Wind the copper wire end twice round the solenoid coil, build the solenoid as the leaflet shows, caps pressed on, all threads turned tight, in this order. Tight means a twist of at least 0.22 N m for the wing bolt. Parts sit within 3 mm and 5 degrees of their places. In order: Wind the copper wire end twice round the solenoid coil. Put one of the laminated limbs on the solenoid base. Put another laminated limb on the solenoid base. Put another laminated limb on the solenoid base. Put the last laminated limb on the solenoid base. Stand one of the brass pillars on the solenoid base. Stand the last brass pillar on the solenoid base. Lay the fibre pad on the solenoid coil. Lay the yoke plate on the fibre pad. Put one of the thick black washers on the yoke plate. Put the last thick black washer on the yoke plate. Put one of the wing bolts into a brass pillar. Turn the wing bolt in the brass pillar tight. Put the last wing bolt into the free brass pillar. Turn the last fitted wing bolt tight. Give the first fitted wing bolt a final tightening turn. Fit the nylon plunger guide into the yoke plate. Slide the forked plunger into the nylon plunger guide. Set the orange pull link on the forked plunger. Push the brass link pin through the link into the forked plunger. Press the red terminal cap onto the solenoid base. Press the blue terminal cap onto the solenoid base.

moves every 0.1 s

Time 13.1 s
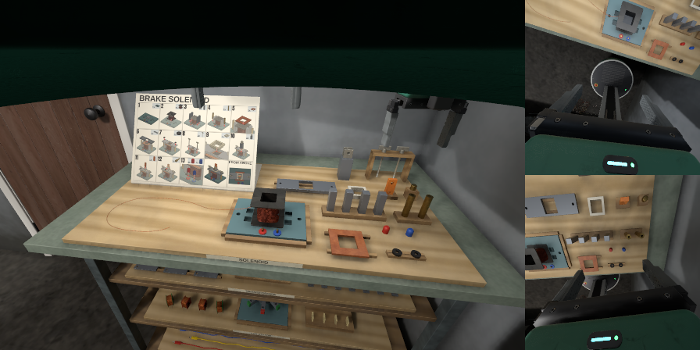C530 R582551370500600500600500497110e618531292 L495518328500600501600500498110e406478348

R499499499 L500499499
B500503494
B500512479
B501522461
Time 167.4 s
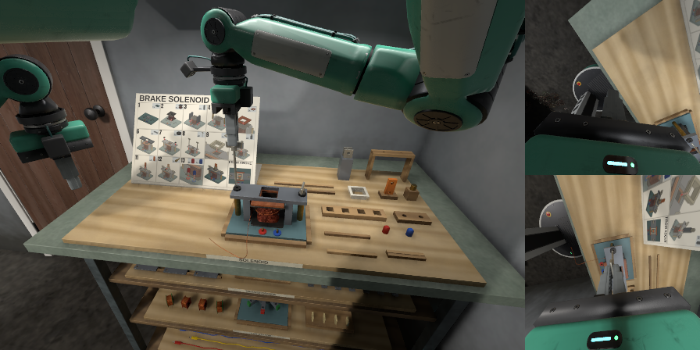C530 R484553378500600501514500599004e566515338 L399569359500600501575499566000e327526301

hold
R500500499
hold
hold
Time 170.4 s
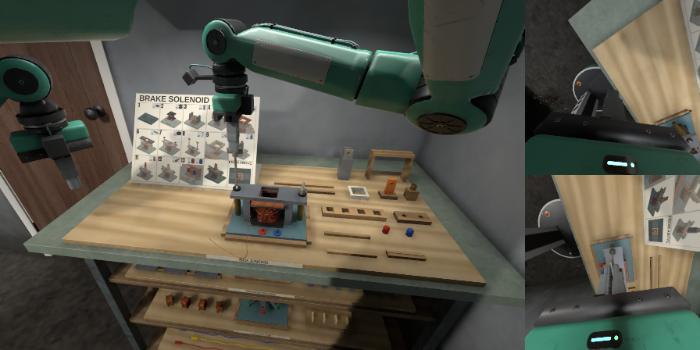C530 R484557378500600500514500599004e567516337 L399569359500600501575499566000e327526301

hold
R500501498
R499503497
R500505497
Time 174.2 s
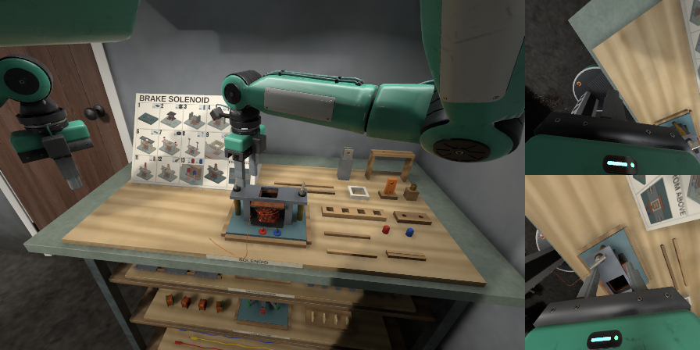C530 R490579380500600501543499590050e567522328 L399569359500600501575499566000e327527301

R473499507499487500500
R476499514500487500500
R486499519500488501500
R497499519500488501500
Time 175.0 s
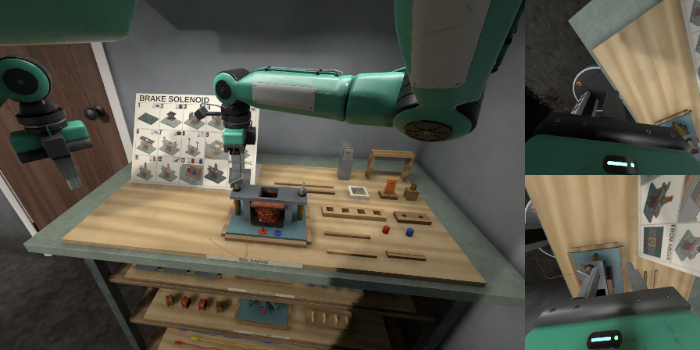C530 R486579389500600500505500600050e564519337 L399569360500600501575499566000e327527301

R512500484500487500500
R501499480500487500500
R489499480500487499500
R479500483500487499500
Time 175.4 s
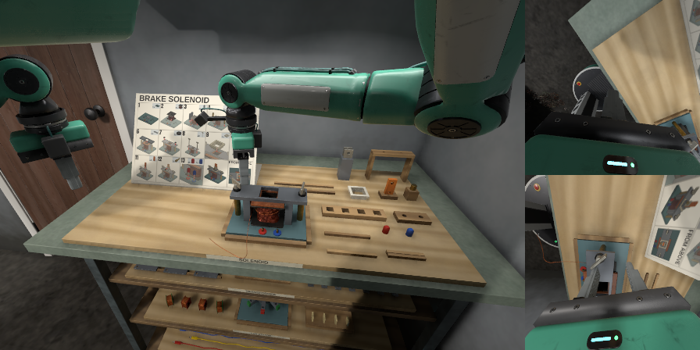C530 R489579384500600501488499599050e567517335 L399569360500600501575499566000e327527301

R473500491500487500500
R471499499500487501500
R478499508500488500500
R488499515500488500500
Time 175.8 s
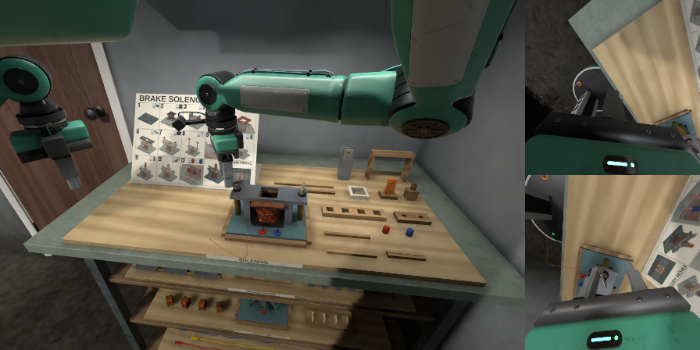C530 R478579381500600501468499595050e560519340 L399569359500600501575499566000e327527301

R500499517500487500500
R510499517500487500500
R518499512500488501500
R522499504501488500500
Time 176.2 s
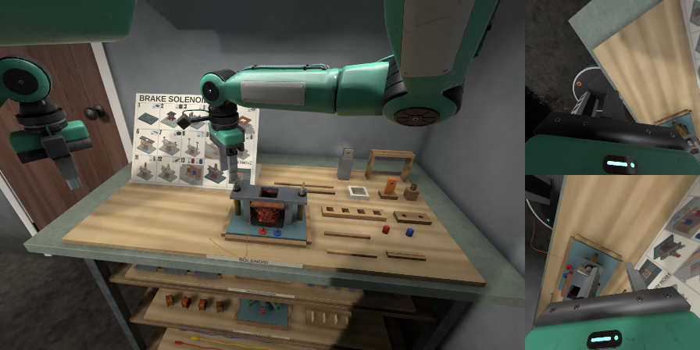C530 R479579389500600500448500586050e561515344 L399569360500600501575499566000e327527301

R519500493501487500500
R512500483500487500500
R502500477500487500500
R491499475500487500500
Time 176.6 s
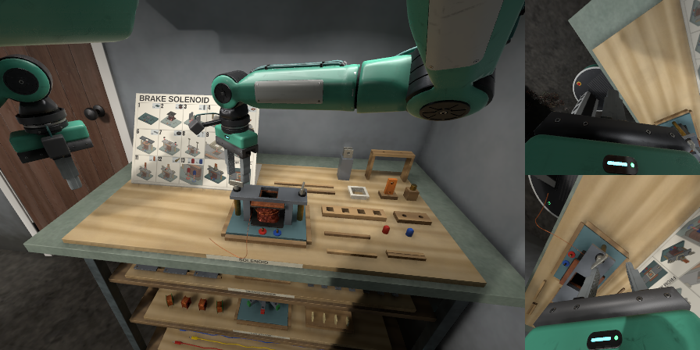C530 R484579384500600501432499574050e567513341 L399569359500600501575499566000e327527301

R482499478500487500500
R480500483500488500500
R499499492499493500500
R519499500
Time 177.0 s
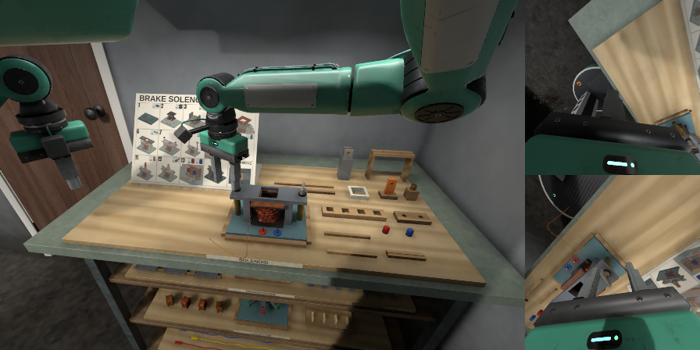C530 R480579377500600501421500562050e565513342 L399569359500600501575499566000e327527301

R519499502500500500500
hold
hold
hold
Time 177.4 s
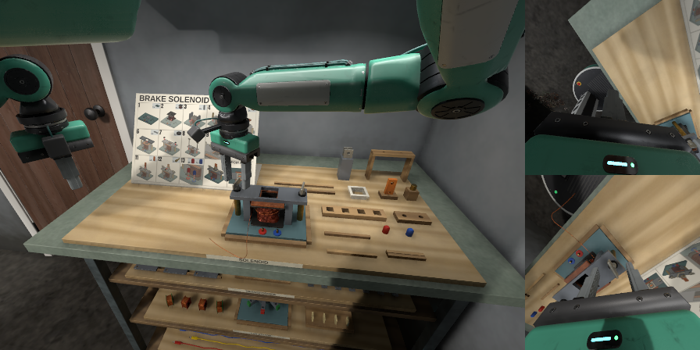C530 R485579378500600500421500561050e569512341 L399569359500600501575499566000e327527301

hold
hold
R501500499500500500460
R501500499500500500460
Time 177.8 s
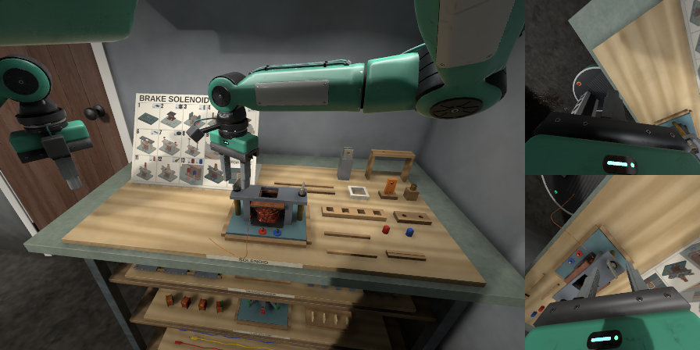C530 R484579378500600500421500562042e569512341 L399569359500600501575499566000e327527301

R500499499500500500460
R500499499500500500480
hold
hold
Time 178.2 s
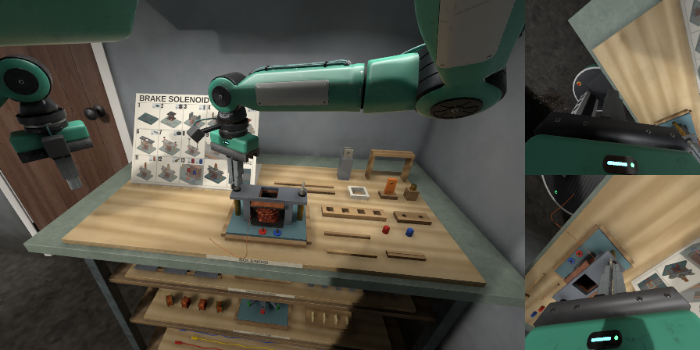C530 R484579378500600500421500562004e569512341 L399569359500600501575499566000e327527301

R500499499500512500500
R500499499500533500500
R500499499501547500500
R500499499501552500500
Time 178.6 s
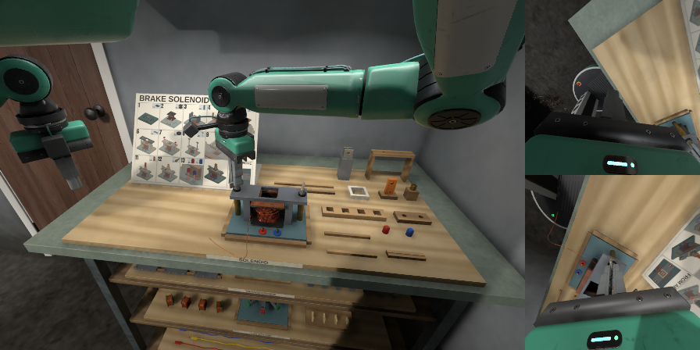C530 R484579378500600500454500589004e568516337 L399569359500600501575499566000e327527301

R500499499500552500500
R500499500500552500500
R500499500501552501500
R500499500501552501500
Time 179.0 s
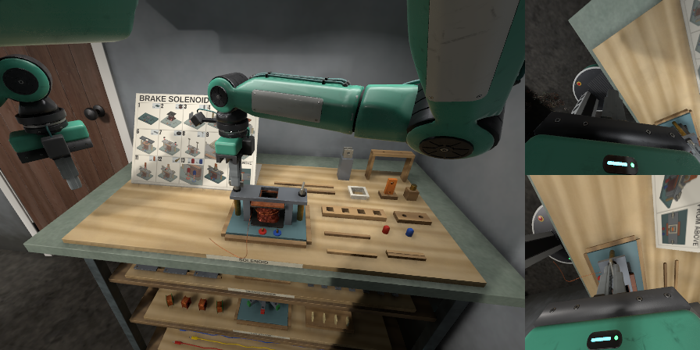C530 R484579378500600501531499595004e564524329 L399569359500600501575499566000e327527301

R500499500501552501500
R500499500501552501500
R500499501501547501500
R500499501501537501500
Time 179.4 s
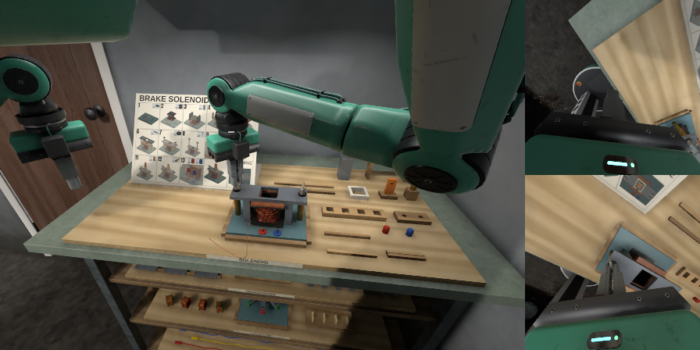C530 R484579377501600500588499548004e558532321 L399569359500600501575499566000e327527301

R500499501501524501500
R500499501501512500500
hold
hold
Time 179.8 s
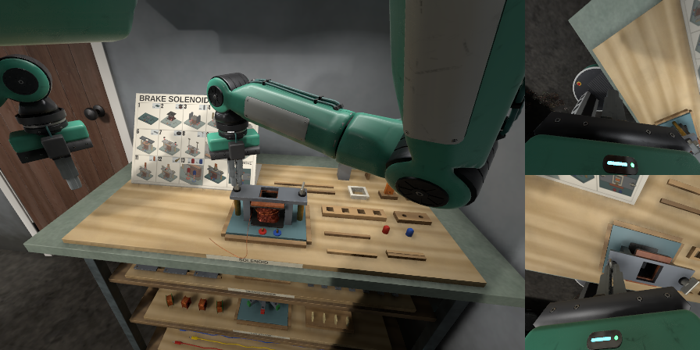C530 R484579377501600500596499528004e556534319 L399569359500600501575499566000e327527301

R500499499500500500500
hold
hold
hold
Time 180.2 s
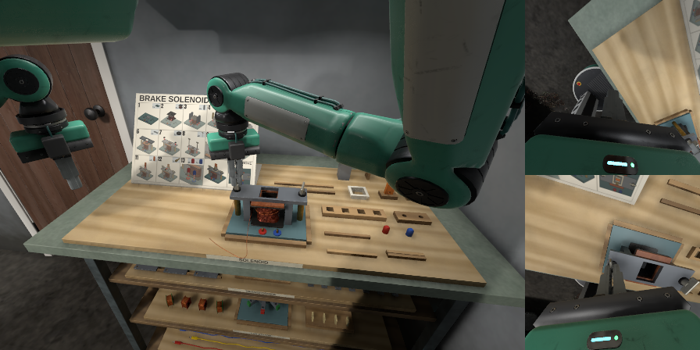C530 R484579377501600500596499529004e556534319 L399569360500600501575499566000e327527301

R500499499500500500540
R500499499500500500540
R500499499500501500538
R500500499
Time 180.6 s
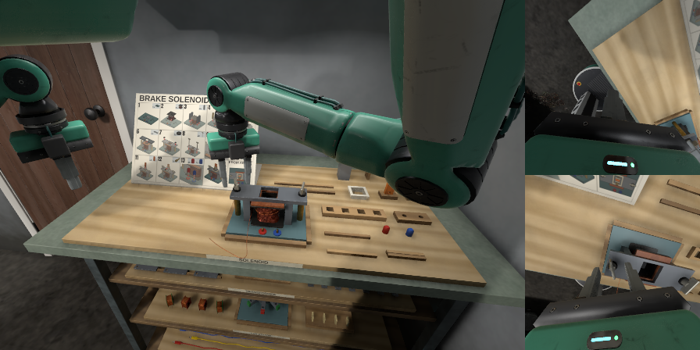C530 R484579377501600500596499528046e556534319 L399569359500600501575499566000e327527301

R500500499500499500500
R500499499501482500500
R500499500501460500500
R500499500500449500500
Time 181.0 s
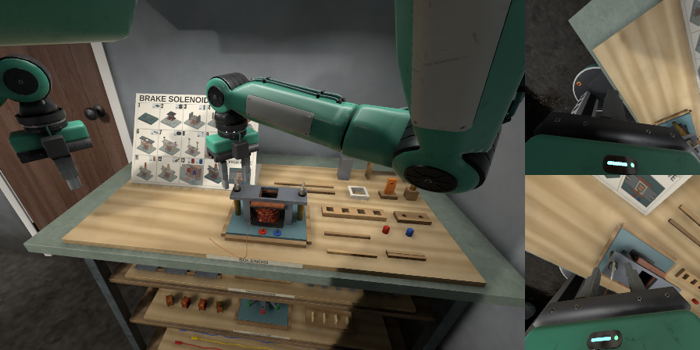C530 R484579378501600501583499556046e559531322 L399569359500600501575499566000e327527301

R501499500499446500500
R501499499500446500500
R500499498500447500500
R501492498500464500500
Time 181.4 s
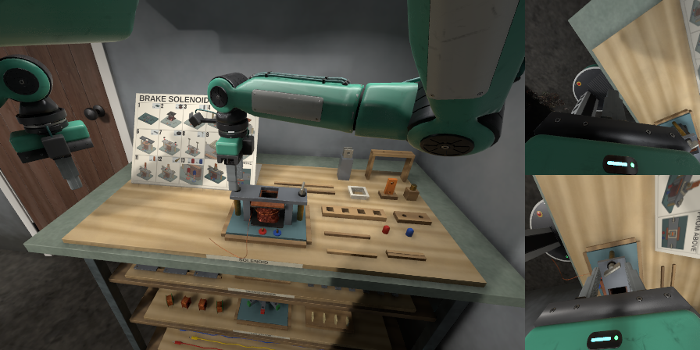C530 R484579378500600501509499600046e565522331 L399569359500600501575499566000e327527301

R502483499500486500500
R509482498500492500500
R517485496500488500497
R523490495500485500500
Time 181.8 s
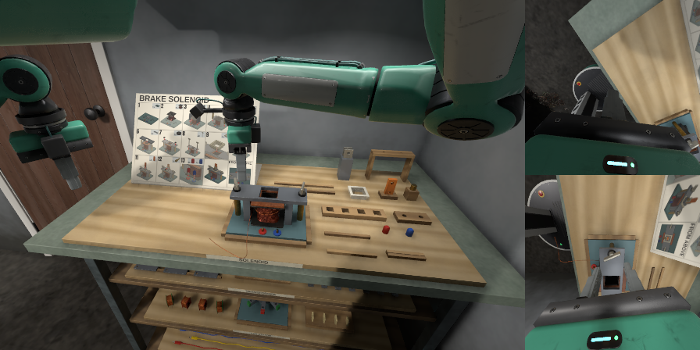C530 R489572377500600501491499600043e570517333 L399569359500600501575499566000e327527301

R525494495500484500500
R526497496500484500500
R525497495500483500500
R525497495500483500500
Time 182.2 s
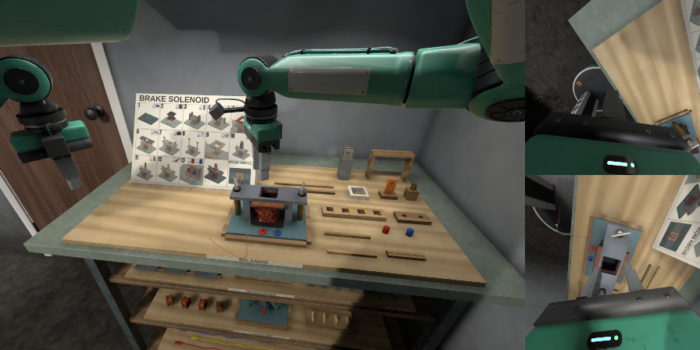C530 R501571376500600501466499594043e580509330 L399569359500600501575499566000e327527301

R525497495500484500496
R525497495500484500500
R525497495500483500500
R525497495500483500500
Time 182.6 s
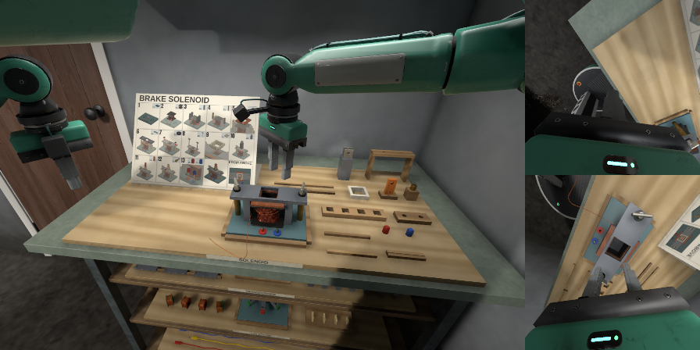C530 R512570374499600501443499582039e589501325 L399569359500600501575499566000e327527301

R525497496500483500500
R524498496500484500500
R524501496500484500497
R518512496500488500500
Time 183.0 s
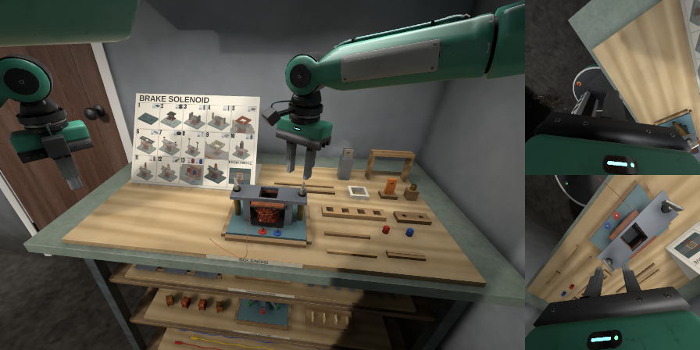C530 R523570373499600501425499566036e596493320 L399569359500600501575499566000e327527301

R511524497500493499500
R505524498500496499500
R501516499
R499507499
